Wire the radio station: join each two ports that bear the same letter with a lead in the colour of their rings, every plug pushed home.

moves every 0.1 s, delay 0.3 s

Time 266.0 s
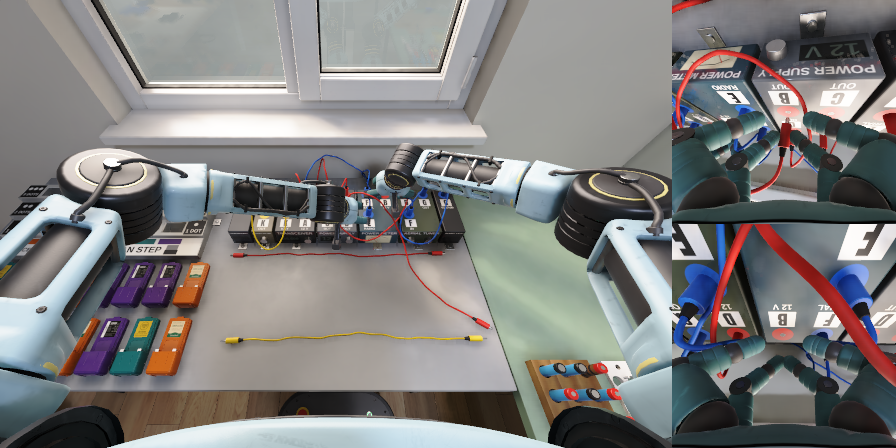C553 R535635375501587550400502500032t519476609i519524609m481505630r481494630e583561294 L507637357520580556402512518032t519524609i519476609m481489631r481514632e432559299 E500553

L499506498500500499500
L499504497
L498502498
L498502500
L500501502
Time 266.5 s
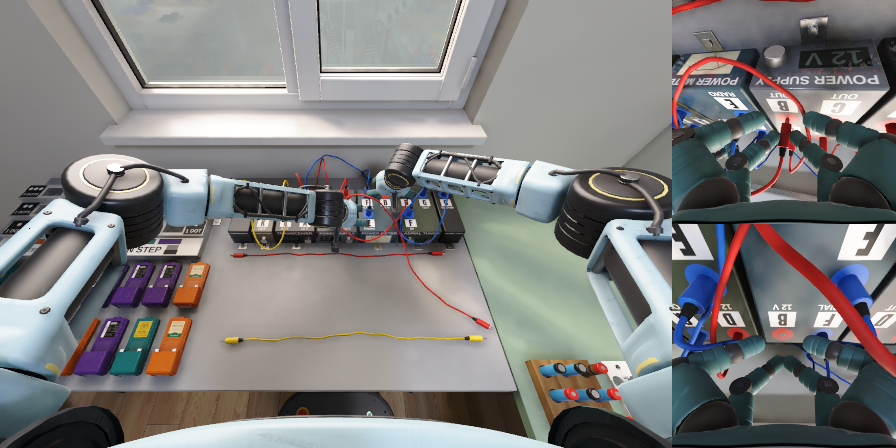C553 R535635375501587550400502500032t519476609i519524609m481505630r481494630e583561294 L507639357522580557403514518032t519524609i519476609m481489631r481514632e432560299 E500553

L502501502
L502501499
L502501497
L500501497
L499501498
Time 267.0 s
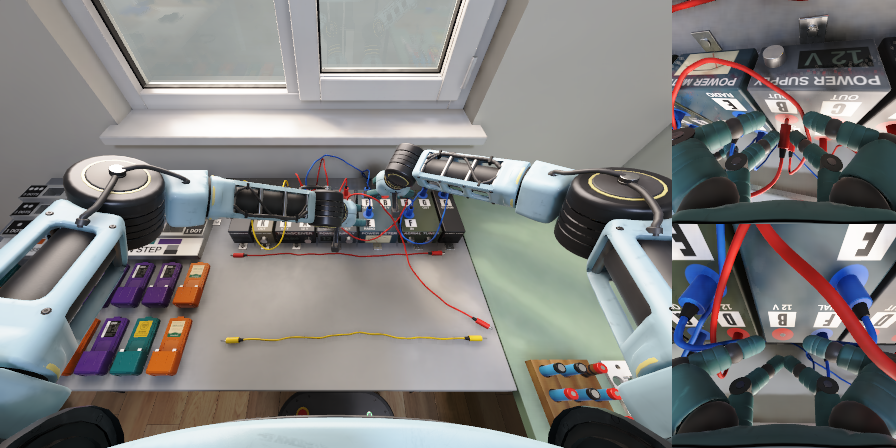C553 R535635376501587550400502500032t519476609i519524609m481505630r481494630e583561294 L507640357522580557403514518032t519524609i519476609m481489631r481513632e432561299 E500553

hold
hold
hold
hold
L500502499500500501500
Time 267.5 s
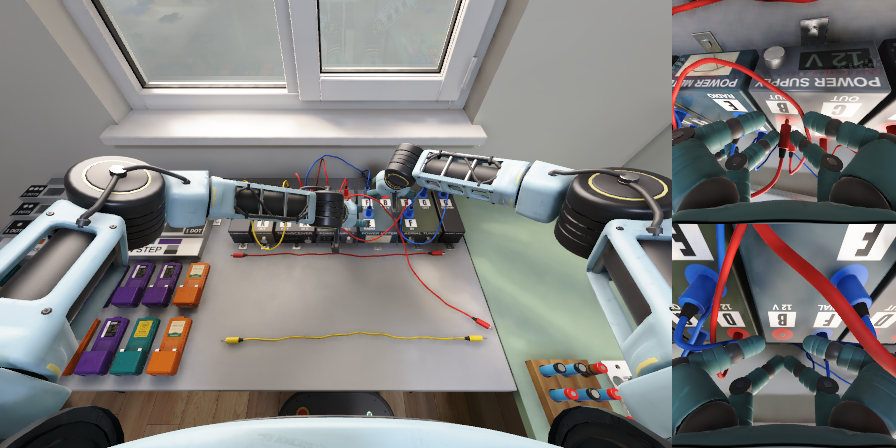C553 R535635376501587550400502500032t519476609i519524609m481505630r481494630e583561294 L507640357522579557403514518032t519524609i519476609m481489631r481513632e432561299 E500553

L500503498
L499503497
L498503498500500500500
L498503500
L500503501
L502502501
L503502499
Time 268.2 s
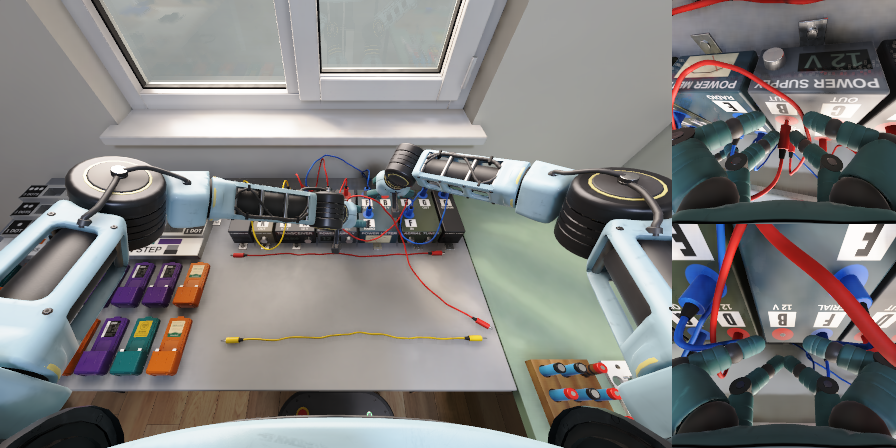C553 R535635376501587550400502500032t519476609i519524609m481505630r481494630e583561294 L506640357521579557402513518032t519524609i519476609m481489631r481513632e432561299 E500553

L502502497
hold
L499501498e503498501
hold
L499500499
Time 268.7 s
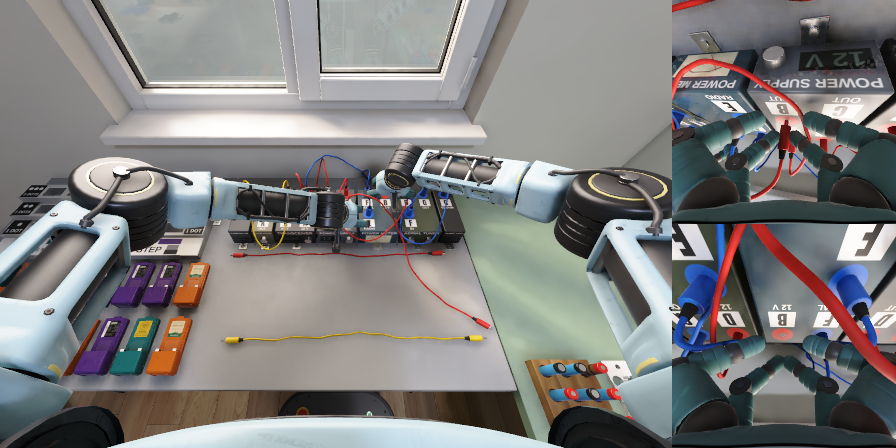C553 R535635376501587550400502500032t519476609i519524609m481505630r481494630e583561294 L507640357521579557402513518032t519524609i519476609m481488631r481513632e433562299 E500553

hold
hold
Lm500509497r500492497
Lm500517491r500482491
hold
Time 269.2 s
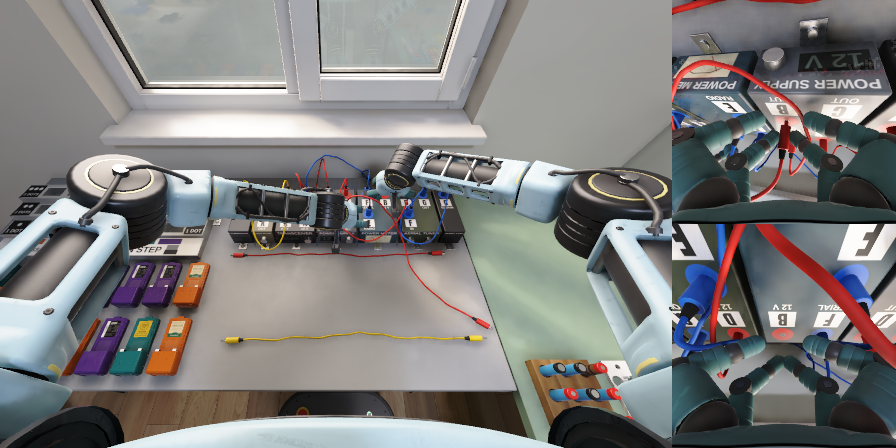C553 R535635376501587550400502500032t519476609i519524609m481505630r481494630e583561294 L507640357521579557403513518032t519524609i519476609m481488631r481513632e433561299 E500553

Lr500483491
hold
hold
Lm500516492
hold
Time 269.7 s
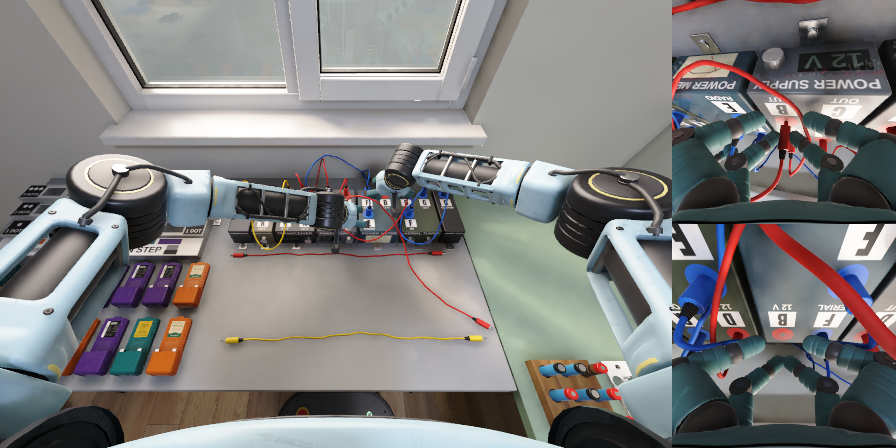C553 R535635376501587550400502500032t519476609i519524609m481505630r481494630e583561294 L507640357521579557403513518032t519524609i519476609m481489630r481513631e433561299 E500553

hold
L500502499
L500504498
L499504497
L499504497
L498504499500500500500
L498504501
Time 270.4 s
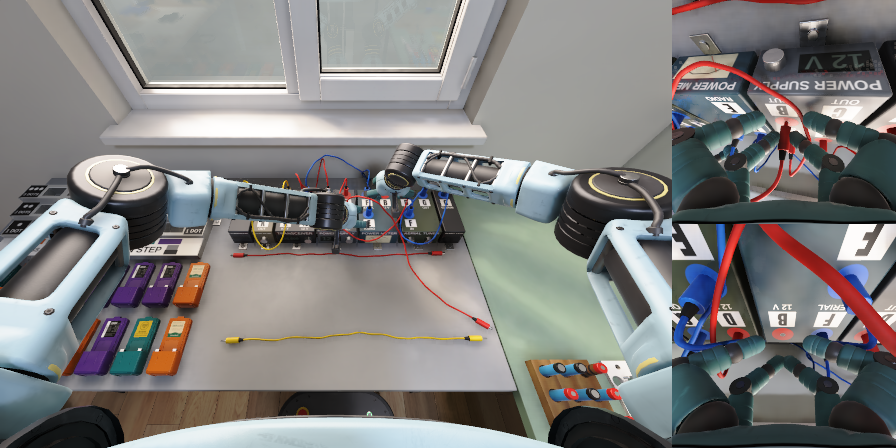C553 R535635376501587550400502500032t519476609i519524609m481505630r481494630e583561294 L507641357521579557403513518032t519524609i519476609m481489630r481513630e433561299 E500553

L500503502
L502502502
L502502499
L502502497
L501502497
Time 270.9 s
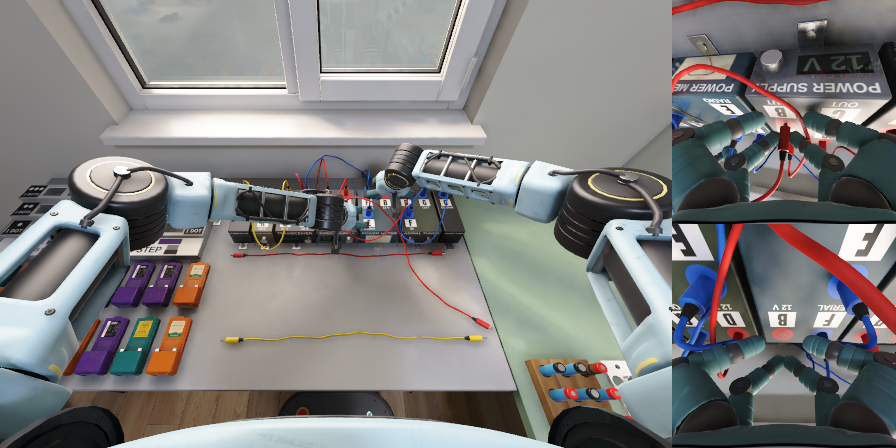C553 R535635376501587550400502500032t519476609i519524609m481505630r481494630e583561294 L506641358521579558403513518032t519524609i519476609m481489630r481512630e433561299 E500553

L500502498
L499500499
L499498499
hold
hold
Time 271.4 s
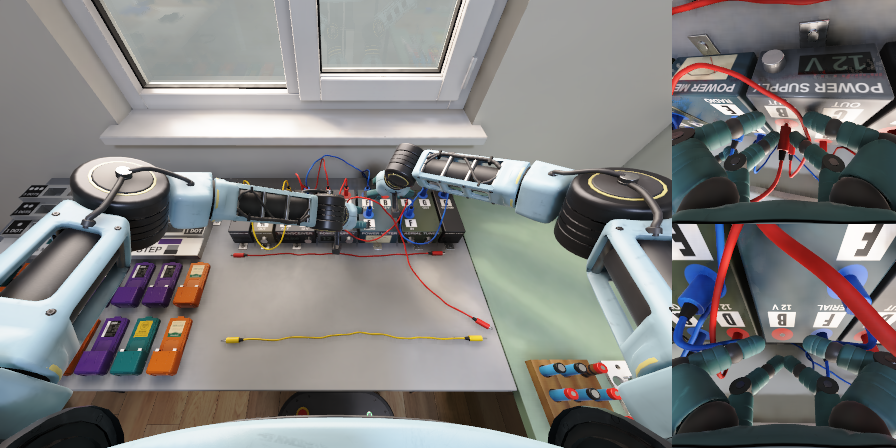C553 R535635376501587550400502500032t519476609i519524609m481505630r481494630e583561294 L507641357521579558402513518032t519524609i519476609m481489630r481513630e433561299 E500553

hold
Lm500491500r500507500
Lm500487499r500511499
Lm500488498r500513499
Lm500492500r500508500
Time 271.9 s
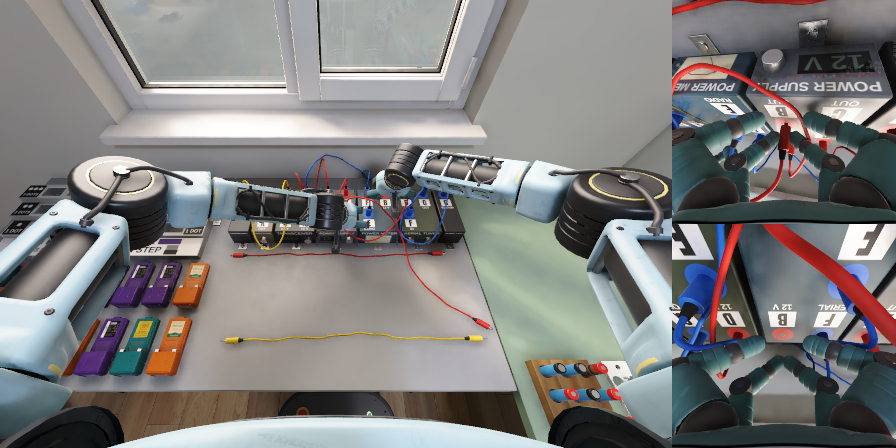C553 R535635375501587550400502500032t519476609i519524609m481505630r481494630e583561294 L506641357521579557403513518032t519524609i519476609m481489630r481513630e433561299 E500553

Lm500501501r500499501
Lm500505502r500495501
Lr500494501
Lm500504501
hold
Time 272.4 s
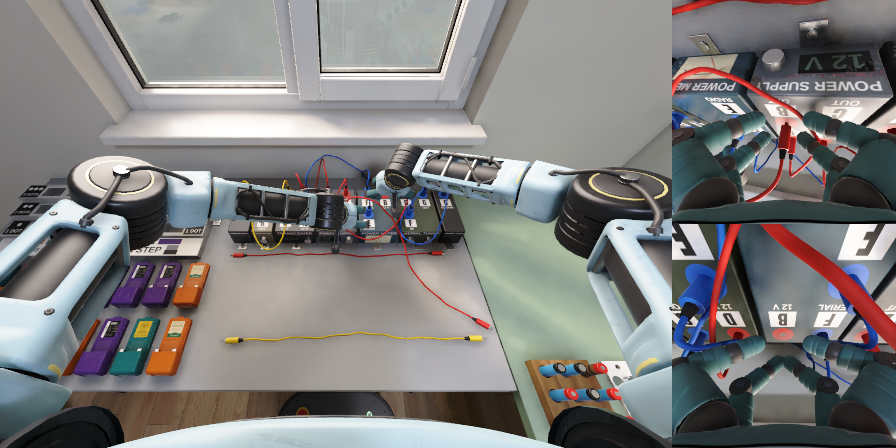C553 R535635376501587550400502500032t519476609i519524609m481505630r481494630e583561294 L507641357521579557403513518032t519524609i519476609m481478630r481522630e433561299 E500553

hold
L500494499498500503500
L499489499496500507500
L499485499494500510500
L499485499494501511500
L499488499495501509500
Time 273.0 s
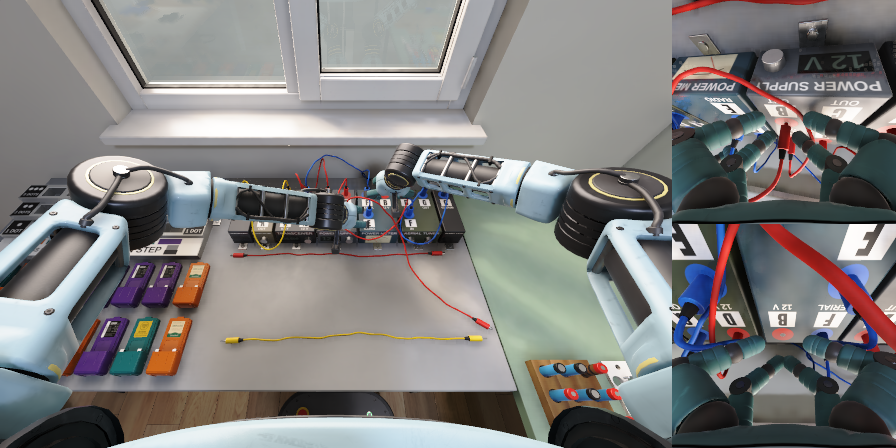C553 R535635376501587550400502500032t519476609i519524609m481505630r481494630e583561294 L506641357521580557402513518032t519524609i519476609m481483631r481517631e433561299 E500553

hold
L499496499
hold
hold
hold
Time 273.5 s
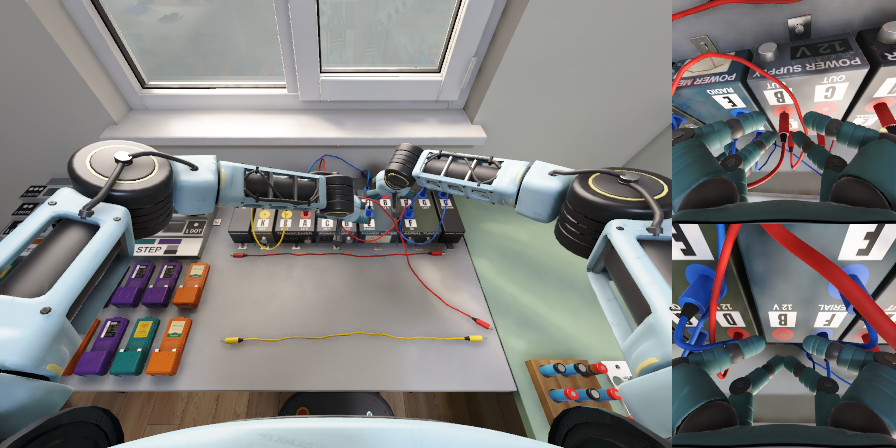C553 R535635376501587550400502500032t519476609i519524609m481505630r481494630e583561294 L506636357511585551402502518032t519524609i519476609m481483631r481517631e437556300 E500553

Lm500507500r500493500
Lm500514497r500486497
hold
hold
Lm500513495r500488496
Lm500515494r500482493
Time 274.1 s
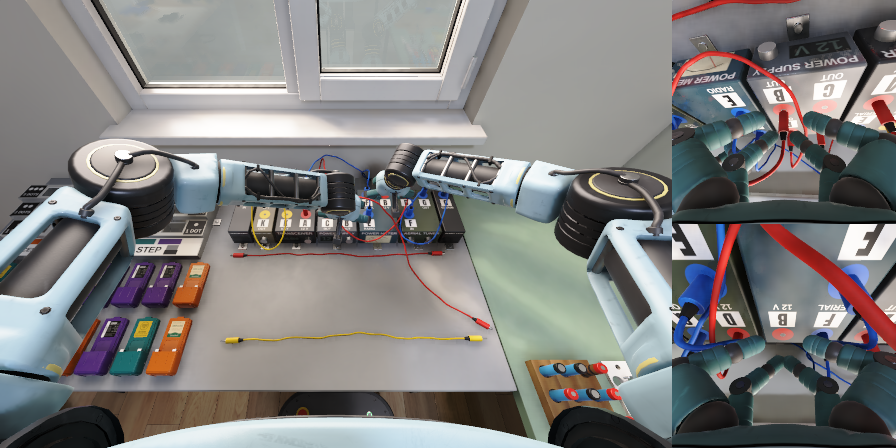C553 R535635375501587550400502500032t519476609i519524609m481505630r481494630e583561294 L506636357511586551402501518032t519524609i519476609m481488631r481512630e437556300 E500553

Lr500480490
Lr500478488
Lr500477487
Lm500515493
hold
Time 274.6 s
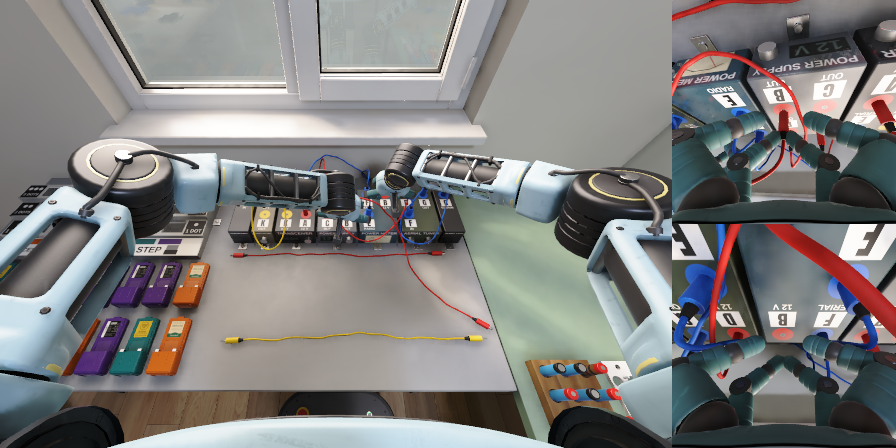C553 R535635376501587550400502500032t519476609i519524609m481505630r481494630e583561294 L506635357511585551402501518032t519524609i519476609m481490631r481508630e437556300 E500553

hold
hold
hold
L499500499
hold
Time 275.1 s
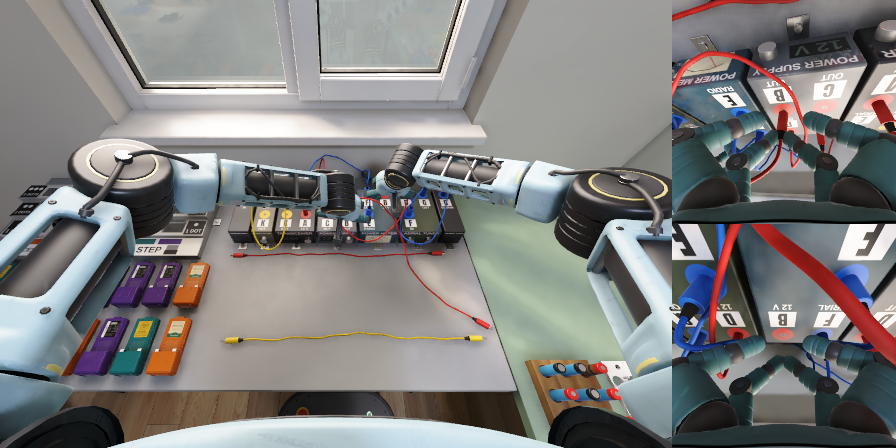C553 R535635376501587550400502500032t519476609i519524609m481505630r481494630e583561294 L506635357511585551402501518032t519524609i519476609m481488632r481505630e437556300 E500553

hold
L498504500498500500500
L498507500496500501500
L498512500
L498517499r500499498
L497518500r500499498
L497519500
L496519502497499501500
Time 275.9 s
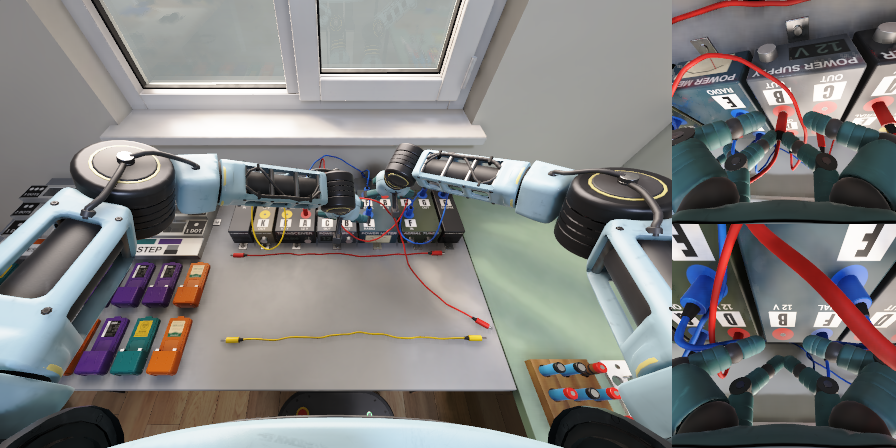C553 R535635376501587550400502500032t519476609i519524609m481505630r481494630e583561294 L506636358510587549402501518032t519524609i519476609m481487632r481503628e437557300 E500553

L496518503r500493500
L496517503r500490500
L497514501
L497506497
L497500496r500495498e502495501
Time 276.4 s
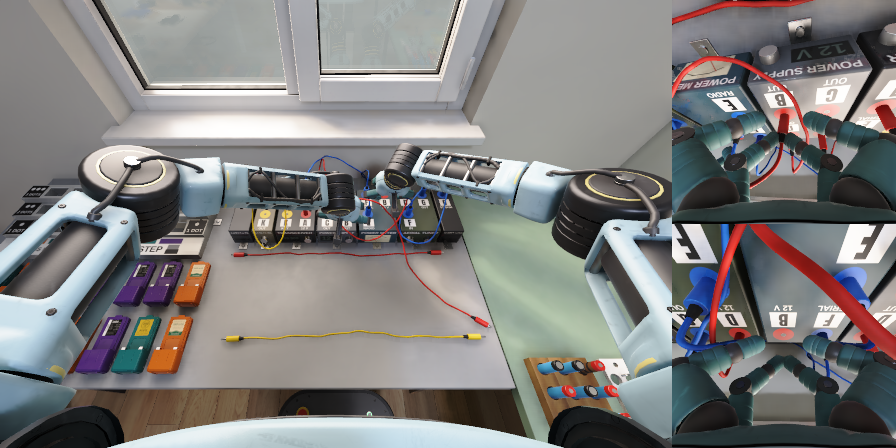C553 R535635377501586550400502500032t519476609i519524609m481505630r481494630e582562296 L506638359511586550402502518032t519524609i519476609m481490629r481507628e438559301 E500553

L498499497r500492496e500495500
Lr500489494
L498500497r500485492
Lr500482490
Lr500479488
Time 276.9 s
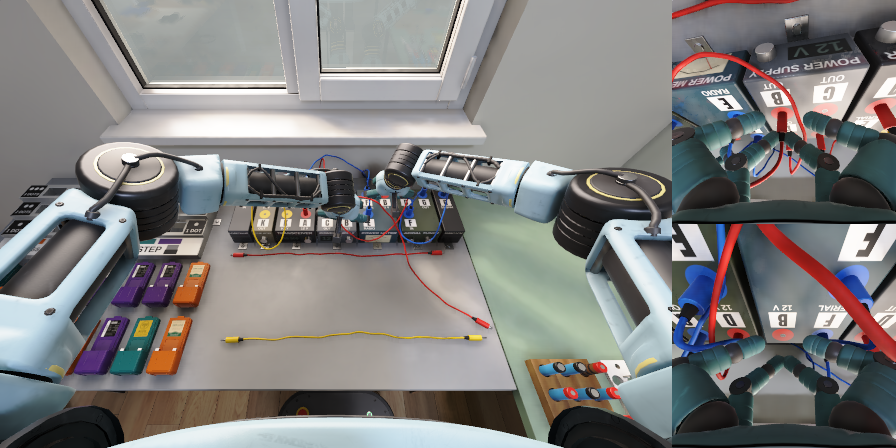C553 R535635376501587550400501500032t519476609i519524609m481505630r481494630e582562294 L505637358510587548402502518032t519524609i519476609m481489631r481507630e438557300 E500553

hold
Lm500493500r500514501
Lm500490499
Lm500488498r500513500
Lm500489498r500510500
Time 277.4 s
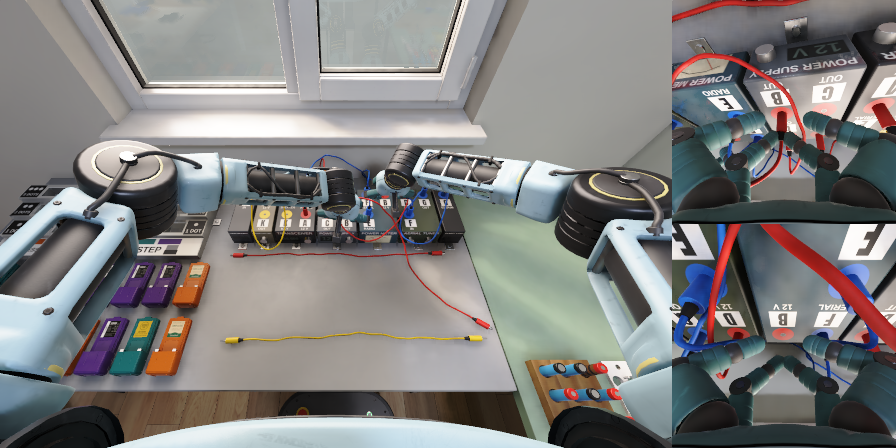C553 R535635376501587550400502500032t519476609i519524609m481505630r481494630e583561294 L505637358510587547402501518032t519524609i519476609m481488631r481506629e438556300 E500553

Lm500499500r500501501
Lm500505501r500498501
Lm500508501r500496501
Lm500506501r500497501
hold
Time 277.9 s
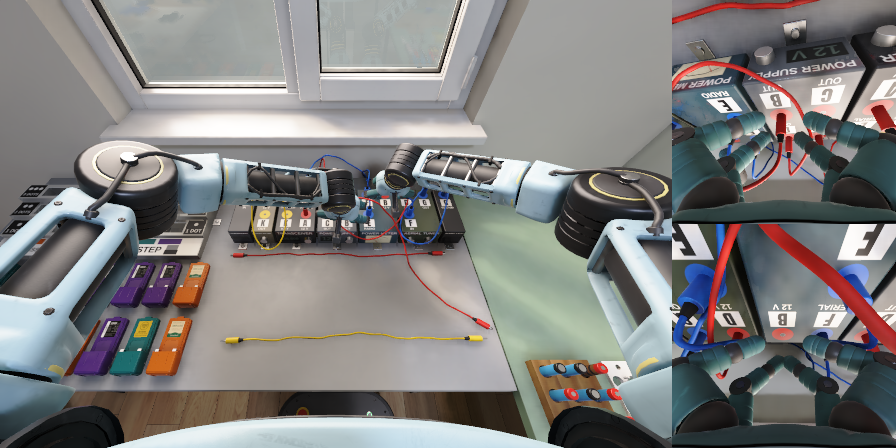C553 R535635375501587550400502500032t519476609i519524609m481505630r481494630e583561294 L505637357510588547402501518032t519524609i519476609m481476629r481520630e438557299 E500553

hold
Rm500510501r500491501
Lm500502500
Lm500503500
Rm500505501 Lm500503500
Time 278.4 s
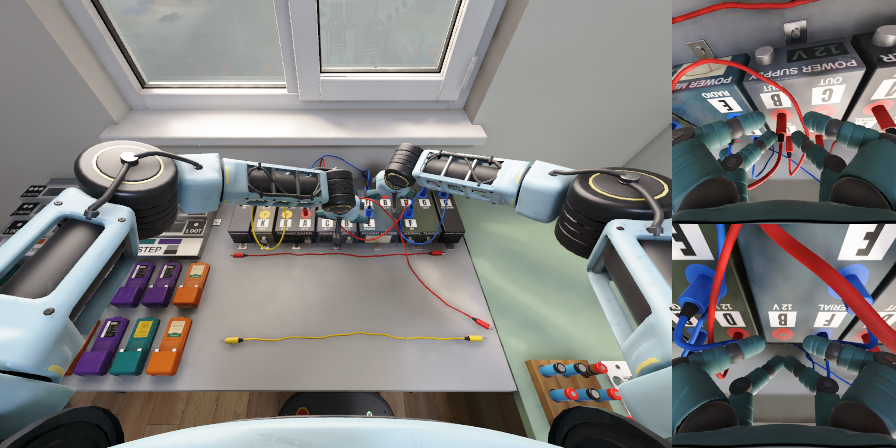C553 R535635375501587550400502500032t519476609i519524609m481506630r481494630e583561294 L505637357510588547402501518032t519524609i519476609m481484631r481516631e438557300 E500553

Lm500503500
hold
hold
Lm500501499
hold
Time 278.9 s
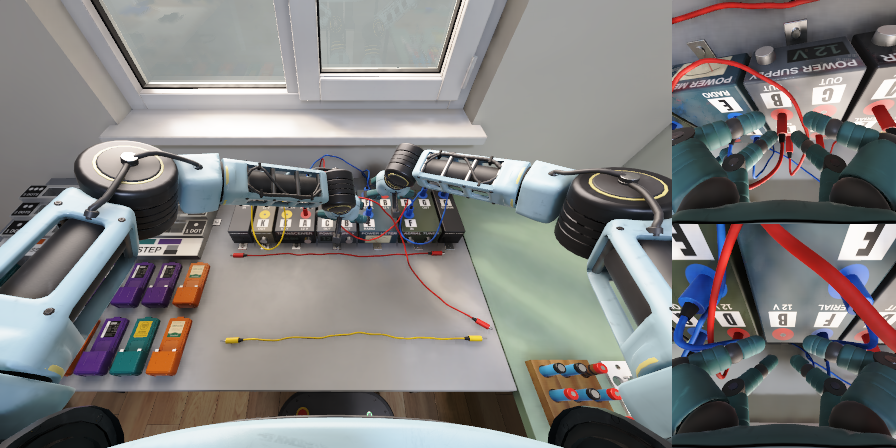C553 R535635376501587550400502500032t519476609i519524609m481515631r481485631e583561294 L505637357510588547402501518032t519524609i519476609m481485631r481516631e438557300 E500553

Lm500500498
Lm500499498
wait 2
R500492498 L500497499m500500501
R500483497 L500495499
R502465493 L499491499
R504450486e517474496 L499487499
R509441473 L498483499
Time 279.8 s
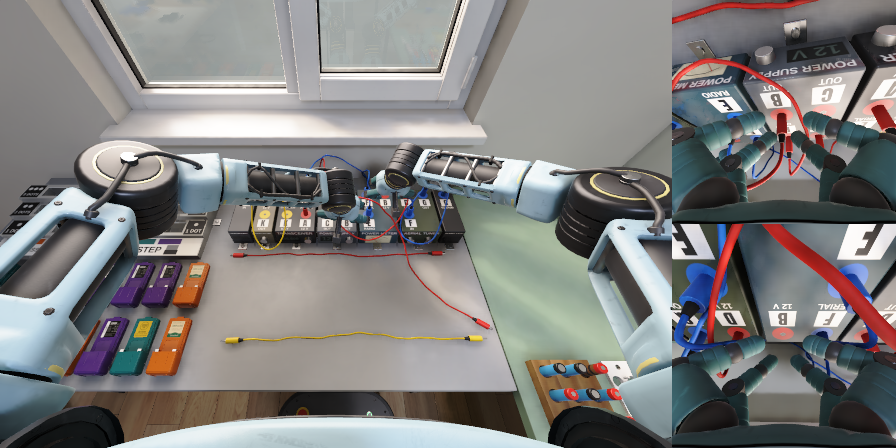C553 R536634375501587550400502500032t519476609i519524609m481515631r481485631e583561294 L505637357510588547402501518032t519524609i519476609m481484630r481516631e438557299 E500553

R515441460498499499500 L498481498
R522451446492496495500 L497480498
R527465438484492491500 L496480499
R530481435476487487500 L496482499
R531493436470484484500 L495482499
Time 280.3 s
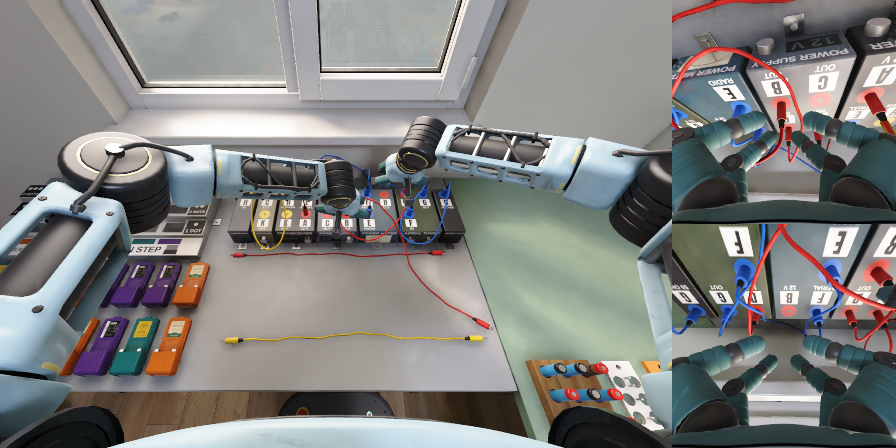C553 R539615367501587550400502499032t519476609i519524609m481515631r481485631e592551290 L505631357510588547402501518032t519524609i519476609m481484631r481516631e437554300 E500553

R530502438467482482500e506489494 L495482499
R529508440466481481500 L494483499m500501500
R528514442466481480500 L493483499
R527518443465481480500 L492484499
R527521445465482480500 L492484499e494490499
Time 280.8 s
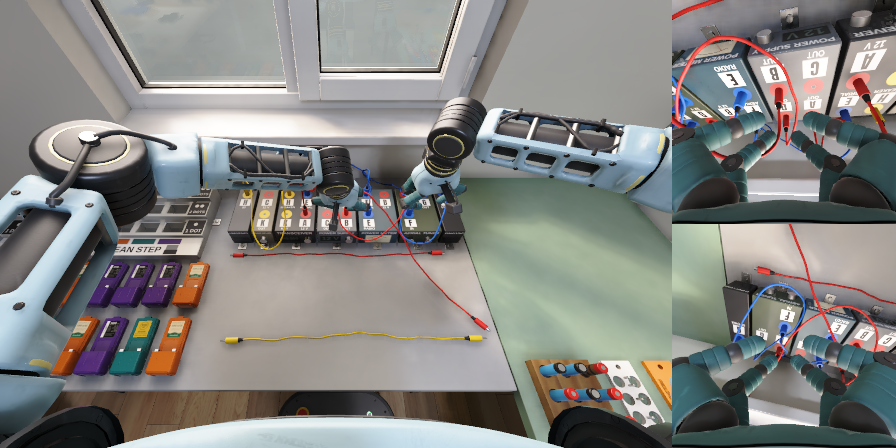C553 R551609342512597521404517478032t519476609i519524609m481515631r481485631e602545283 L503624357510588547402501518032t519524609i519476609m481484631r481516631e433550300 E500553

R527524446465482480500 L491484499
R526526448466482480500 L491484499
R526528449466481481500 L490486499
R526530451466481481500e482517514 L489486499
R527532452466481481500 L489487499
